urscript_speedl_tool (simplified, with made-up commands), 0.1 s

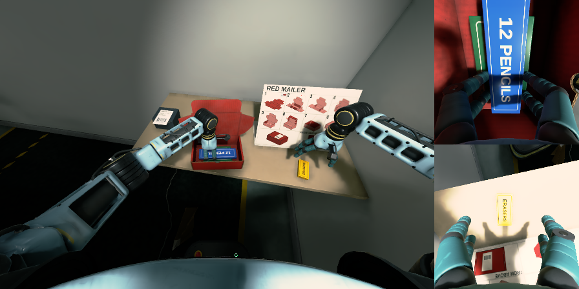R 400 506 331, 0 100 0, -94 0 35, 112, tips 19 -66 131, 19 65 131, -19 65 132, -19 -64 131. L -31 584 400, 5 100 0, 2 0 -100, 49, tips 19 31 131, 19 -34 131, -19 -34 131, -19 32 131. Base. Head 0 52. Camera 616, 0 79 61, 100 0 0

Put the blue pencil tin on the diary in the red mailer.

right: speedl(in_tool([0.005, -0.002, 0.045, 0.00, 0.00, 0.00]), a=5)
right: rq_move(4)
right: set_thumb([0.000, 0.054, 0.001])
right: set_index([0.000, -0.065, 0.000])
right: set_middle([0.000, -0.060, 0.000])
right: set_ring([0.000, 0.060, 0.000])
left: speedl(in_tool([0.000, 0.000, 0.000, 0.00, 0.00, 0.00]), a=5)
left: rq_move(177)
left: set_thumb([0.000, 0.000, 0.000])
left: set_index([0.000, 0.000, 0.000])
left: set_middle([0.000, 0.000, 0.000])
left: set_ring([0.000, 0.000, 0.000])
set_base([0.000, 0.000, 0.00])
set_head([0.00, 0.00])
